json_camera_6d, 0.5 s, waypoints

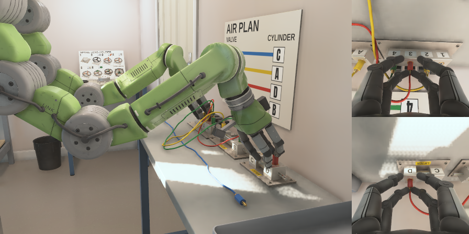R 218 90 683, 49 80 35, -29 -23 93, 26, tips 18 -21 146, 18 21 147, -18 8 146, -18 -9 146. L 104 -8 1074, 49 80 35, -28 -23 93, 26, tips 18 21 147, 18 -21 146, -18 -9 146, -18 8 146. Base. Camera 321, -1 -97 -24
{"right": {"position": [0.218, 0.090, 0.683], "rotation": [-0.823, 0.555, -0.116, -0.287, -0.232, 0.929], "gripper": 0.026, "thumb": [0.018, -0.021, 0.146], "index": [0.018, 0.021, 0.147], "middle": [-0.018, 0.008, 0.146], "ring": [-0.018, -0.009, 0.146]}, "left": {"position": [0.104, -0.008, 1.074], "rotation": [-0.824, 0.556, -0.114, -0.285, -0.231, 0.930], "gripper": 0.026, "thumb": [0.018, 0.021, 0.147], "index": [0.018, -0.021, 0.146], "middle": [-0.018, -0.009, 0.146], "ring": [-0.018, 0.008, 0.146]}, "base": [0.000, 0.000, 0.000]}

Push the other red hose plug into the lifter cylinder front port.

{"right": {"position": [0.217, 0.088, 0.682], "rotation": [-0.827, 0.551, -0.114, -0.286, -0.237, 0.928], "gripper": 0.025, "thumb": [0.018, -0.021, 0.146], "index": [0.018, 0.020, 0.147], "middle": [-0.018, -0.028, 0.119], "ring": [-0.018, 0.028, 0.119]}, "left": {"position": [0.103, -0.010, 1.073], "rotation": [-0.831, 0.544, -0.118, -0.287, -0.236, 0.929], "gripper": 0.024, "thumb": [0.018, 0.020, 0.147], "index": [0.018, -0.019, 0.146], "middle": [-0.018, 0.028, 0.119], "ring": [-0.018, -0.028, 0.119]}, "base": [0.000, 0.000, 0.000]}
